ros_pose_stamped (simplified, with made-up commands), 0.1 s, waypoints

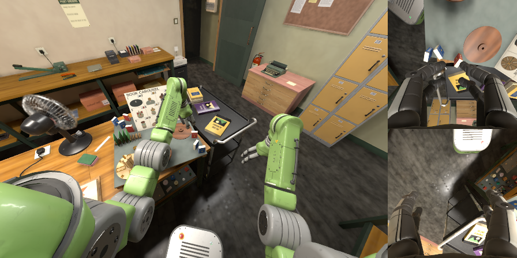R 468 -247 211, 0 0 -100, 0 100 0, 126, tips 18 -74 147, 18 74 147, -18 74 147, -18 -74 147. L 631 142 245, 11 -14 -98, 75 66 -1, 26, tips 19 21 147, 18 -21 147, -18 -21 147, -18 21 147. Base. Head 10 48. Camera 110 13 791, 66 12 -75, 17 -98 0
right_pose: {position: {x: 0.4679, y: -0.2474, z: 0.2108}, orientation: {x: 0.000, y: -1.000, z: 0.000, w: 0.000}}
right_gripper: {position: 0.1261}
right_thumb: {thumb_x: 0.0184, thumb_y: -0.0738, thumb_z: 0.1467}
right_index: {index_x: 0.0184, index_y: 0.0737, index_z: 0.1467}
right_middle: {middle_x: -0.0184, middle_y: 0.0737, middle_z: 0.1467}
right_ring: {ring_x: -0.0184, ring_y: -0.0737, ring_z: 0.1467}
left_pose: {position: {x: 0.6314, y: 0.1415, z: 0.2446}, orientation: {x: 0.408, y: 0.909, z: -0.043, w: 0.081}}
left_gripper: {position: 0.0257}
left_thumb: {thumb_x: 0.0185, thumb_y: 0.0211, thumb_z: 0.1469}
left_index: {index_x: 0.0184, index_y: -0.0206, index_z: 0.1468}
left_middle: {middle_x: -0.0184, middle_y: -0.0212, middle_z: 0.1468}
left_ring: {ring_x: -0.0184, ring_y: 0.0208, ring_z: 0.1469}
base: {forward: 0.0000, left: 0.0000, turn_left: 0.000}
head: {pan: 0.174, tilt: 0.839}

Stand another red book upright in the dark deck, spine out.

right_pose: {position: {x: 0.4695, y: -0.2474, z: 0.2101}, orientation: {x: 0.000, y: -1.000, z: 0.000, w: 0.000}}
left_pose: {position: {x: 0.6681, y: 0.1346, z: 0.2016}, orientation: {x: 0.532, y: 0.842, z: -0.050, w: 0.078}}
left_gripper: {position: 0.0273}
left_thumb: {thumb_x: 0.0185, thumb_y: 0.0218, thumb_z: 0.1463}
left_index: {index_x: 0.0184, index_y: -0.0221, index_z: 0.1470}
left_middle: {middle_x: -0.0184, middle_y: -0.0213, middle_z: 0.1473}
left_ring: {ring_x: -0.0184, ring_y: 0.0224, ring_z: 0.1468}
base: {forward: 0.0003, left: 0.0000, turn_left: 0.000}
head: {pan: 0.167, tilt: 0.836}
